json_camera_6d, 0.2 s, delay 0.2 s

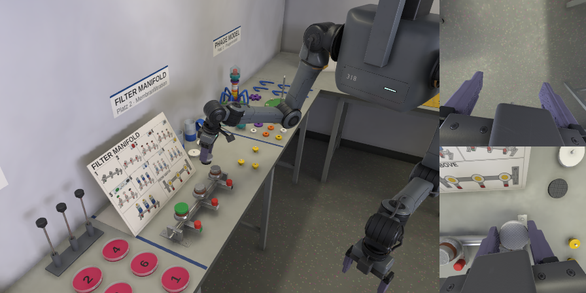R -57 33 1327, -18 77 61, 33 -53 78, 48. L 413 383 938, 0 83 56, -65 -42 63, 94. Base. Camera 904, 0 -83 -56
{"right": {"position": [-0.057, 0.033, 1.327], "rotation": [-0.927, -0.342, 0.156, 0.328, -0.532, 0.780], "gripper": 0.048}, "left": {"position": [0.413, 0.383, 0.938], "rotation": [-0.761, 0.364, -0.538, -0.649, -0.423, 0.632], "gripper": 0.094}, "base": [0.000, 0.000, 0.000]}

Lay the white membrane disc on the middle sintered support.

{"right": {"position": [-0.071, 0.081, 1.243], "rotation": [-0.956, -0.285, 0.076, 0.226, -0.545, 0.807], "gripper": 0.039}, "left": {"position": [0.413, 0.383, 0.938], "rotation": [-0.761, 0.364, -0.538, -0.649, -0.423, 0.632], "gripper": 0.094}, "base": [0.000, 0.000, 0.000]}
